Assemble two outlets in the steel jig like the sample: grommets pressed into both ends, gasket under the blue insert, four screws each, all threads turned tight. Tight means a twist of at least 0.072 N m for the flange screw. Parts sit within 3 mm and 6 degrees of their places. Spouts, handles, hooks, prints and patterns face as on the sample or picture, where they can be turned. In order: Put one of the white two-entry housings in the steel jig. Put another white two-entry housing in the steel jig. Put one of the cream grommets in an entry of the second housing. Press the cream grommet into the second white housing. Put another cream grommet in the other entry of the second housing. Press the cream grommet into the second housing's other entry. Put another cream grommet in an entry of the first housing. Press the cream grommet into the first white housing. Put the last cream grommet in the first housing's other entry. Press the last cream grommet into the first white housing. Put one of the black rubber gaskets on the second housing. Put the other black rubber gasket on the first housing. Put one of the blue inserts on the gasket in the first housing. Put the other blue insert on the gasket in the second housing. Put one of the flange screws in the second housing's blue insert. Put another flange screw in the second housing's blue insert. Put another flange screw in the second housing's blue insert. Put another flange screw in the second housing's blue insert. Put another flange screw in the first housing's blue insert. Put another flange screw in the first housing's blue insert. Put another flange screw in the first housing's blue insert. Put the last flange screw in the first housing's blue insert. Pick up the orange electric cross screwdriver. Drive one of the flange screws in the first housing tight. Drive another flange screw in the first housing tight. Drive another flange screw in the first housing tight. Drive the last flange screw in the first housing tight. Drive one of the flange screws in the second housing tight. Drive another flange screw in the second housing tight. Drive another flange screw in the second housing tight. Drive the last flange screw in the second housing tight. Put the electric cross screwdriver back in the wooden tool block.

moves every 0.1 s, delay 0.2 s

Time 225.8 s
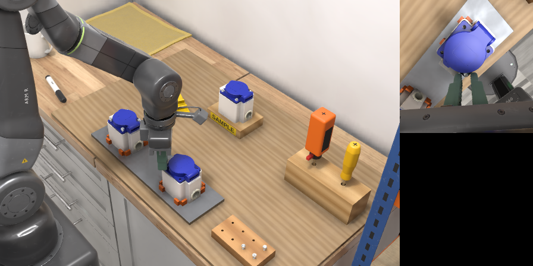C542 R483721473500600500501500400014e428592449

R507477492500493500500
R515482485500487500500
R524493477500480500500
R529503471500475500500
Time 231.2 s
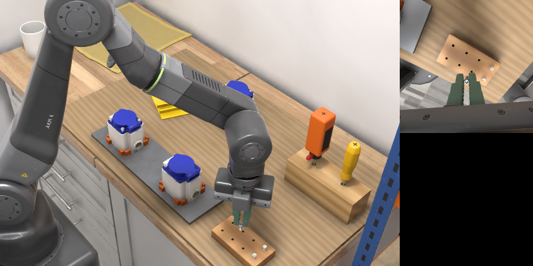C542 R526719433501600500598499478008e458600440

R472489544
R473490544
R473491544
R472491543
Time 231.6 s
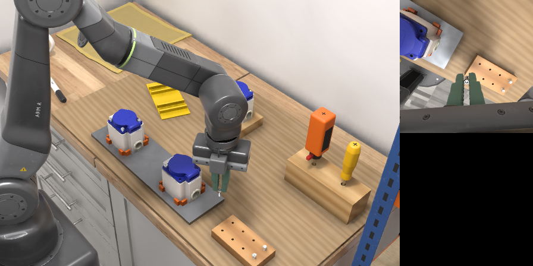C542 R516714449501600499598499478008e445595445

R472491543
R473491542
R475493539
R480501532
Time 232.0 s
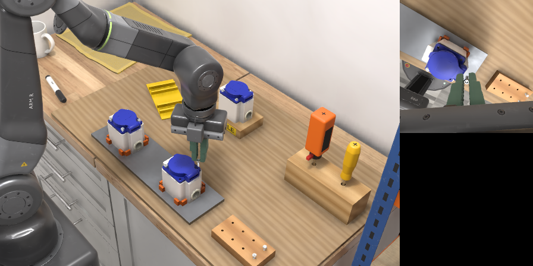C542 R504710467501600499598499478008e435593448

R485510524
R492518514501500501500
R496520505
R499513501
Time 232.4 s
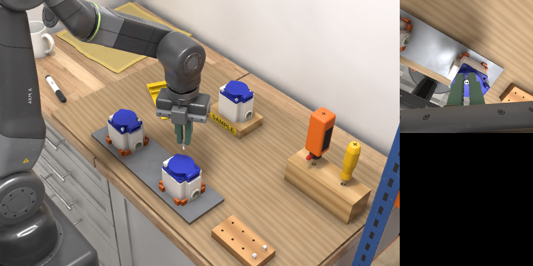C542 R495710481501600499598499478008e431592451

R499504500
hold
hold
hold
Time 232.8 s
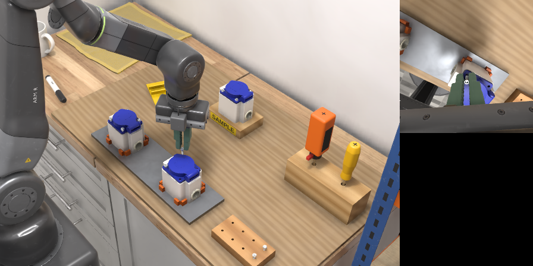C542 R495716483500600500598500478008e434594454

hold
R500500499
hold
R500500499
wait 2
R500502500
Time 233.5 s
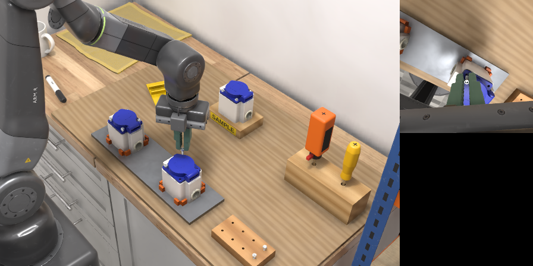C542 R495716483500600500598500478008e434594454

R500505500
R499507500
R499505499
R499502499
hold
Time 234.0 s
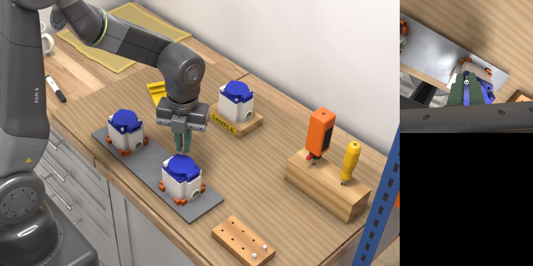C542 R495718483500600500598500478008e435594455

hold
R500504500
R500507500
R499506500
hold
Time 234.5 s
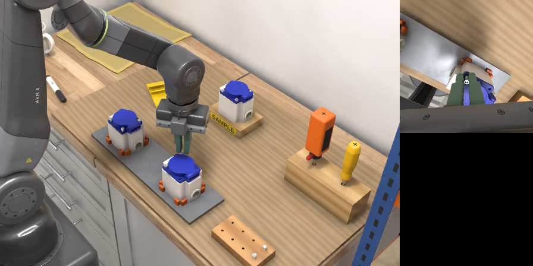C542 R495719482500600500598500478008e436594456

hold
R499499499500500500510
R499499499500500500505
hold
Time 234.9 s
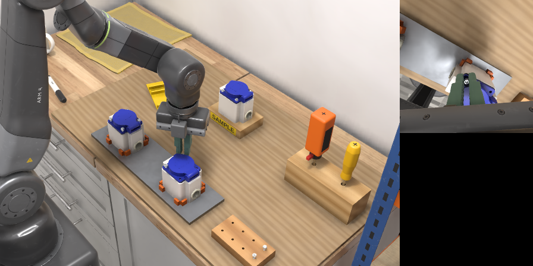C542 R495721483500600500598500478008e437595457

hold
R500500500
hold
R500498500
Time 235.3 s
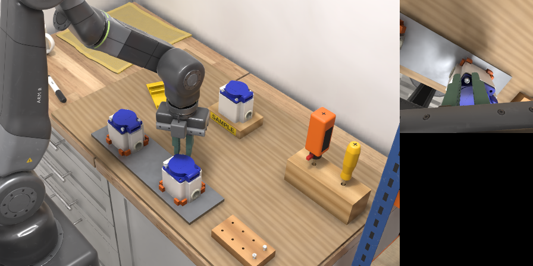C542 R495721482500600500598500478017e437595456

R500488499
R501478497500501500506
R507477490500505499500
R514482481500510500500
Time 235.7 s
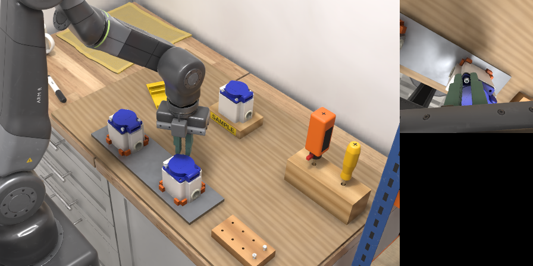C542 R495719482500600500598500478013e436594456

R523493471500516500500
R530502464500520500500
R534508460500523500500
R534509458500524500500
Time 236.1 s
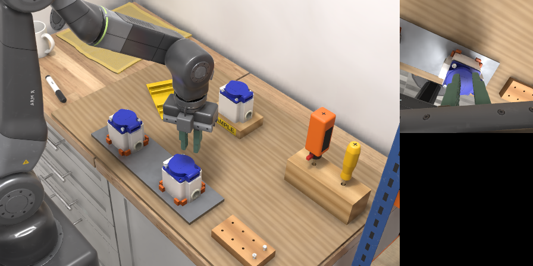C542 R501712475500600500594500465019e435593451

R535508457500524499500
R535508457499524499500
R534508457499524500500
R534509457499523500500
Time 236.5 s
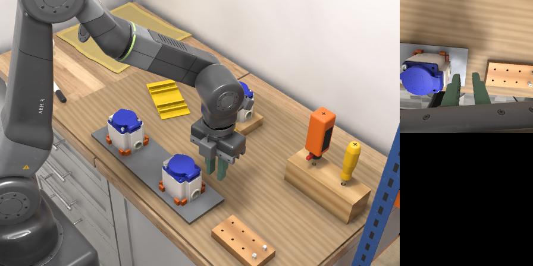C542 R516716458500600501576501435019e446596448

R535508457500523500500
R533509459500523499500
R528513465499520499500
R522518472499516499500
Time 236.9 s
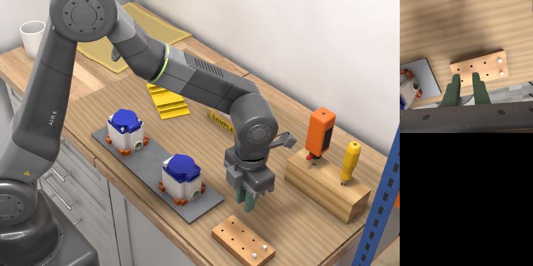C542 R531719439499600500549501413019e460602443

R513522483500510500500
R505523493500504500500
R500515499
hold
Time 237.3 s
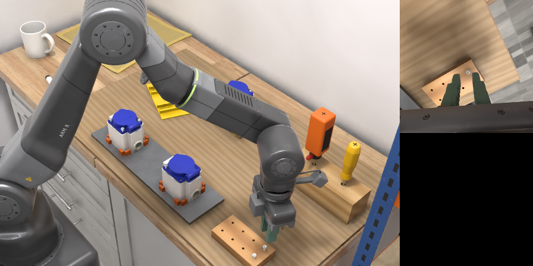C542 R541727427500600500527501404019e471608438

hold
hold
hold
hold
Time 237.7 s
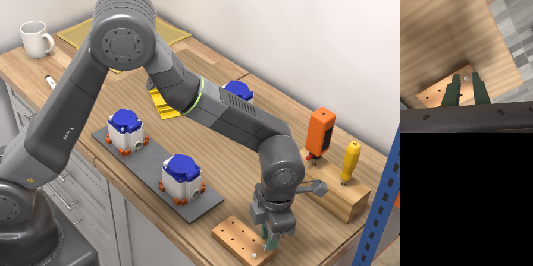C542 R541731426500600500526500404019e474610438

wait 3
R498505501
R498511501
R498509501
R498504500
hold
hold
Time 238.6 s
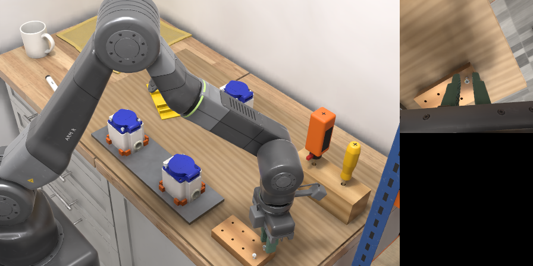C542 R541734427500600500526500404019e475611438

R499499500500501499487
hold
R499499500500500500500
hold
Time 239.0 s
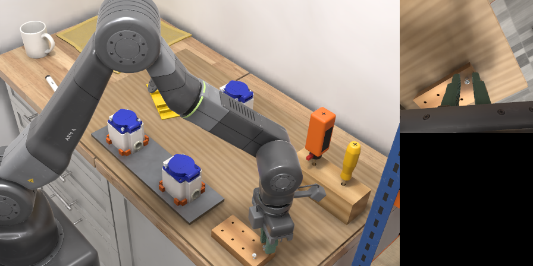C542 R541735427500600500526500403017e475611438

hold
hold
R498486500
R497473502
R492466509
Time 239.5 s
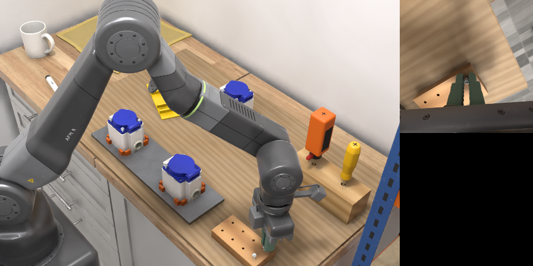C542 R541735427500600500526500403008e475611438

R485467517
R476473528
R469481537
R466485542
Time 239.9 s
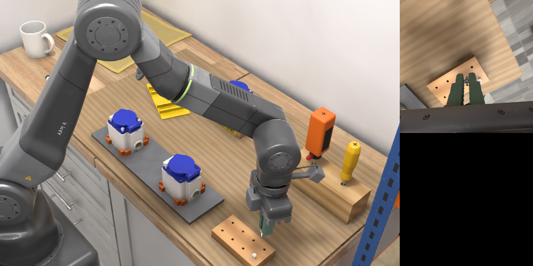C542 R538722430500600500526500403008e466605440

R465485543
R465485543
R465486543
R465486542
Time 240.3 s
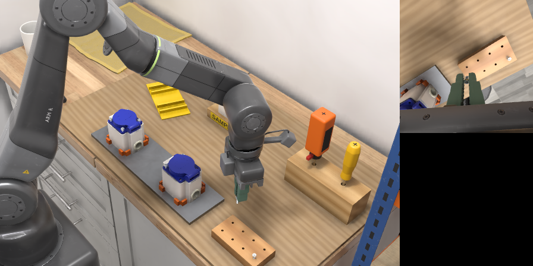C542 R525715447500600500526500403008e452598445

R467487539
R473495533
R479505525
R488516515
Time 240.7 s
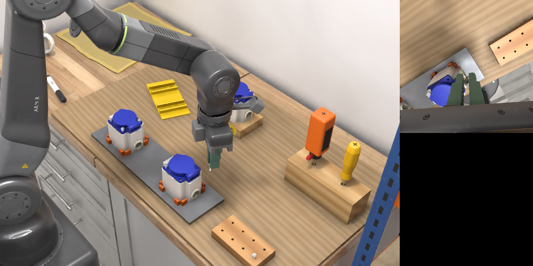C542 R510709465501600500526500403008e439594448

R494520506
R498514502
R499505500
hold
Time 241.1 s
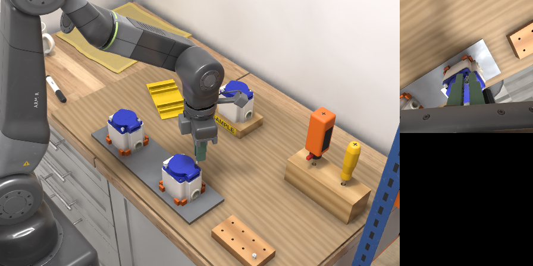C542 R505715472500600500526500403008e439594452

hold
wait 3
R500500499
hold
hold
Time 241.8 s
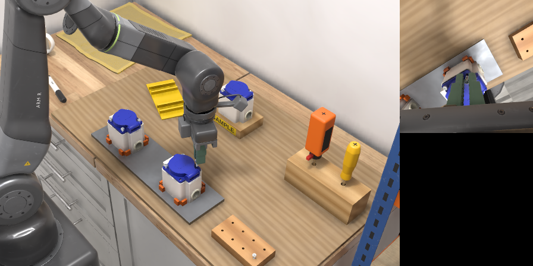C542 R504716472500600500526500403008e439595452

hold
R499502500
R499505501
R499507501
R499506500
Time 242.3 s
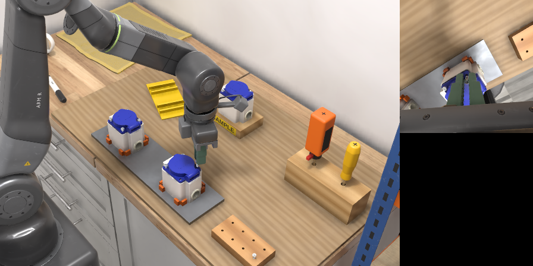C542 R505716472500600500526500403008e440595452

hold
hold
hold
R500503500
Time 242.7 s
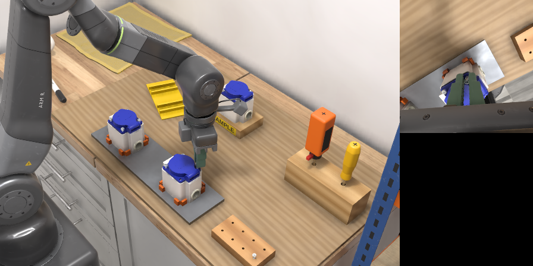C542 R505719472500600500526500403008e441595453

R500507500
hold
R499502499
hold
hold
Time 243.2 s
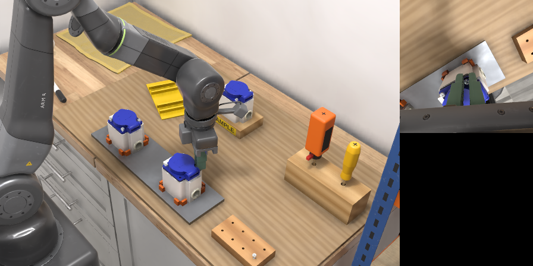C542 R505721472500600500526500403008e443596454

R499499500500500500505
hold
hold
hold
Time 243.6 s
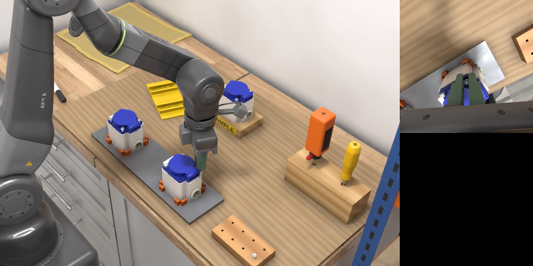C542 R505721472500600500526500403008e443596454

R499499500
R499490500
R500479498500499500506
R504476490500495500500
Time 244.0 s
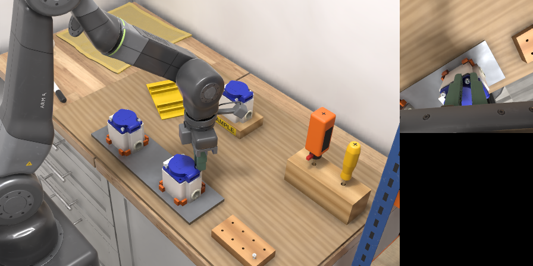C542 R505721472500600500526500403013e443596454

R510481480500490500500
R516493468500484500500
R521503460500479500500
R524509455499477500500
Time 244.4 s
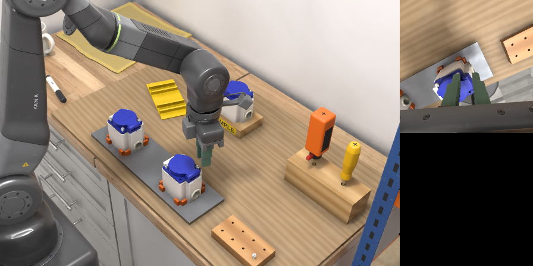C542 R508712467500600500536500407019e439594450

R525510452499476499500
R525510451500475499500
R525510451500475500500
R525510452499475500500
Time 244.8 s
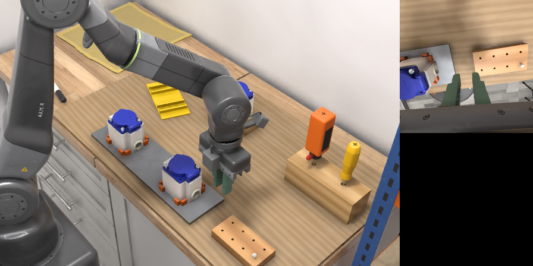C542 R518716447500600500565500424019e447596445

R524511453499475499500
R521514459499478499500
R517519466499482500500
R510523479499489500500
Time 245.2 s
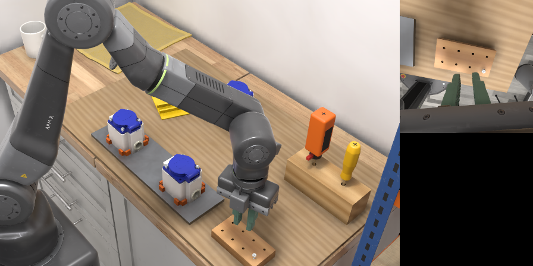C542 R529721427500600500588500452019e458600439

R504524491500495499500
R500516499
hold
hold
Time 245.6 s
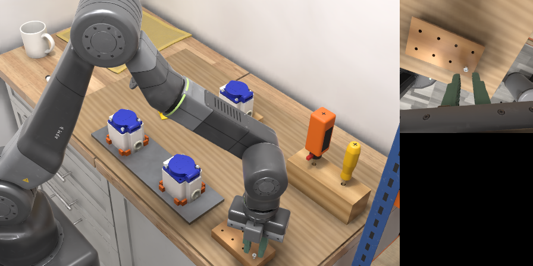C542 R533730419500600500594500465019e468606435

hold
hold
R499506500
R499512499
R499510499
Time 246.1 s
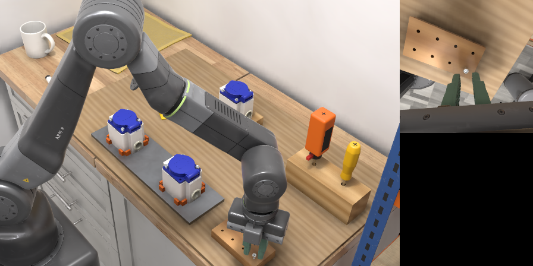C542 R533731419500600500594500465019e469607435

R498503500
hold
hold
R499499500500500500488
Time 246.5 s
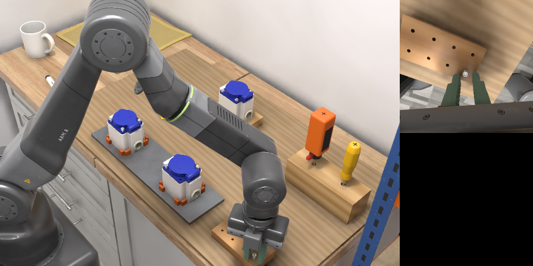C542 R533735419500600500594500465019e471608435

hold
hold
hold
hold
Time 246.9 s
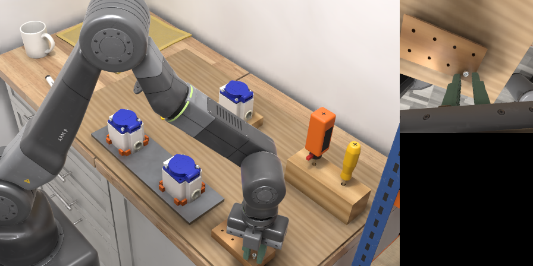C542 R533735419500600500594500465009e471608435

hold
R499500501500500500497
hold
hold
hold
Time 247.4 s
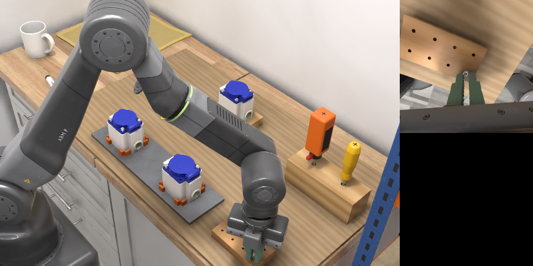C542 R533735419500600500594500465008e471608435

R499487500
R497474501
R491466508
R484467516
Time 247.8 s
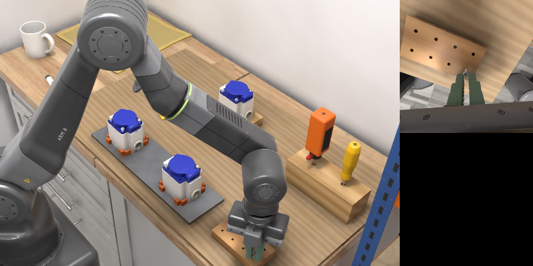C542 R533731419500600500594500465008e470608435

R475473527
R467481535
R462485539
R461486539
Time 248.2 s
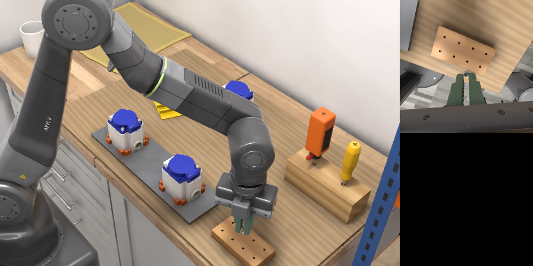C542 R525719428500600500594500465008e458600437

R462485540
R462485540
R462486539
R464488537
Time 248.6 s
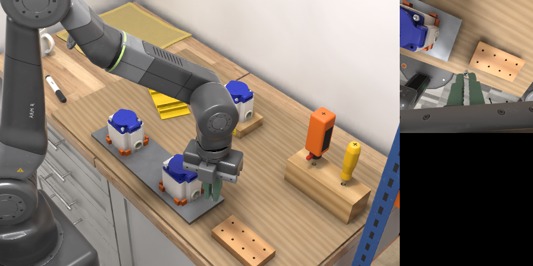C542 R509713444501600500594499465008e441594442

R470496531
R478505524
R487515515
R494520507
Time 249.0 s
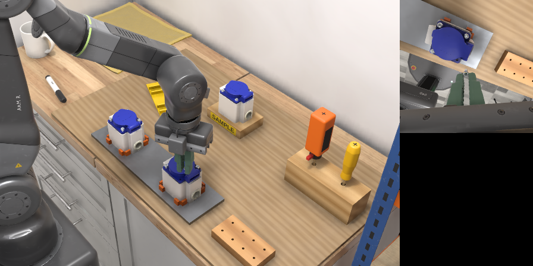C542 R495710459501600500594499465008e428591443

R498515502
hold
hold
hold
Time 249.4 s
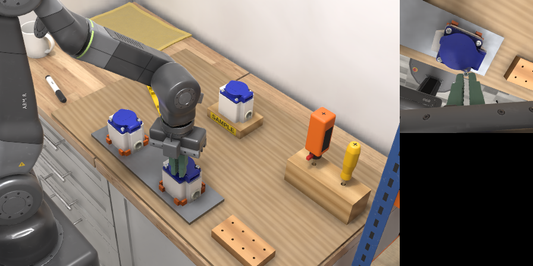C542 R493716462500600500594500465008e430591445

R501502499
R501505499
R500507499
R499505499
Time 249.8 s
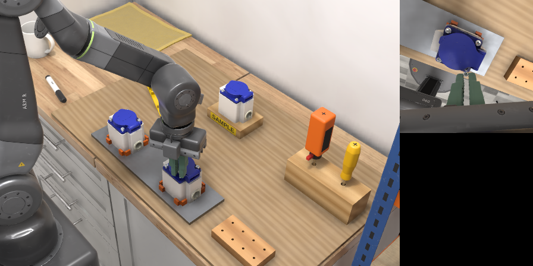C542 R493717461500600500594500465008e431591446

R499503500
hold
hold
hold
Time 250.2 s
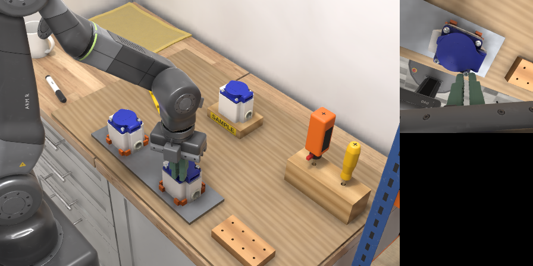C542 R493719461500600500594500465008e432592446

R500503500
R500507500
R499506499
hold
hold
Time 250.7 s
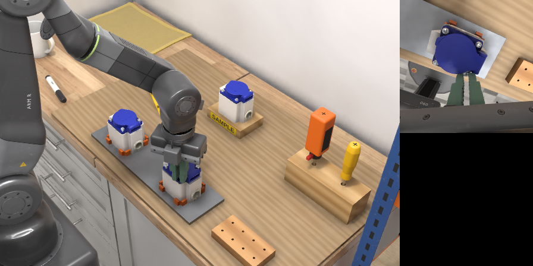C542 R493721461500600500594500465008e434592447

hold
R500499500500500500505
hold
hold
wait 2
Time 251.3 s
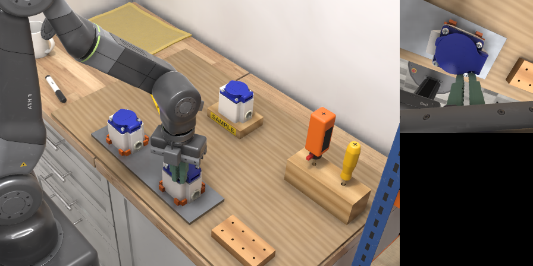C542 R493721461500600500594500465013e434592447

R499500500
R499493500500499500500
R500480500
R509470502500496500540
R522466505500491500540
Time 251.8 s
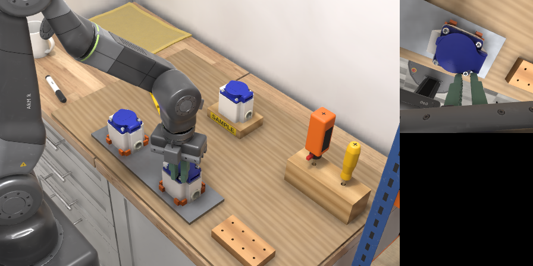C542 R493719461500600500594500466013e433592447

R535468508500486500540
R544473510500483500540
R549477512499481500530
R550477512499480500500
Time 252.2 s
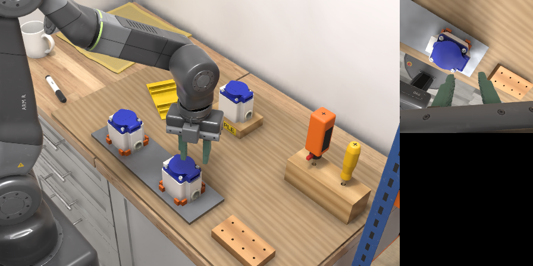C542 R504705464500600500598500480049e431591445

R550477512500480500500
R550477512501480500500
R549477512500480500500
R549476511500480499500
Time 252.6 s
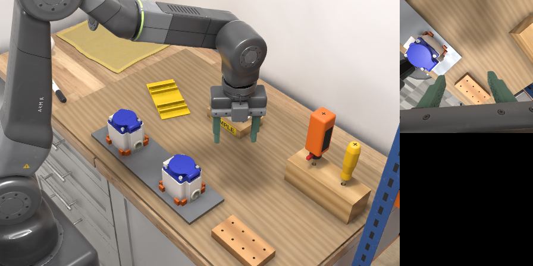C542 R526695469499600500600501510068e443595450

R549476511500480499500
R549476512500479499500
R549477512500480499500
R548477511501481500500
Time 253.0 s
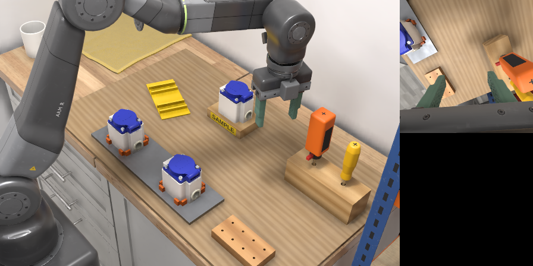C542 R545687473500600500594501535068e458602454

R542483510501483500500
R534493508500486499500
R522505506500490499500
R511515503500495499500
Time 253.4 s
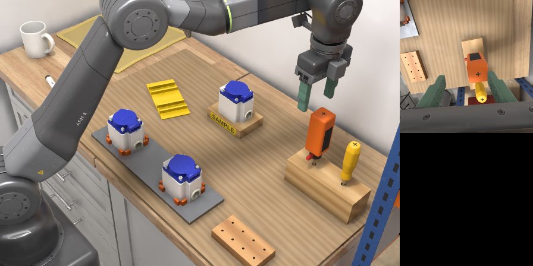C542 R567678478499600500578501562068e475615460

R503516501
hold
R499501501
hold
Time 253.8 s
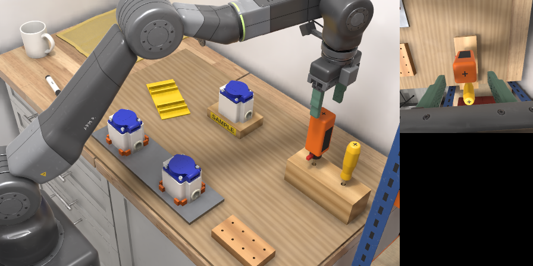C542 R572683479500600500574500568068e481621462

R498499500500499500500
R498499500
hold
R498504500
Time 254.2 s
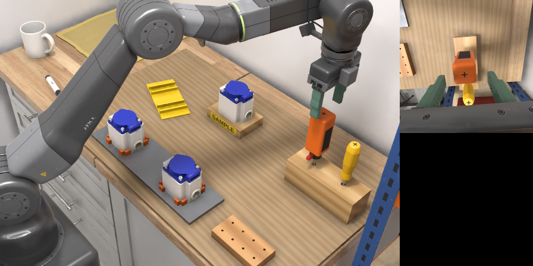C542 R572683479500600500573500568068e481621462

R497511499500501499500
R496520499
R497526499500501499500
R498529500
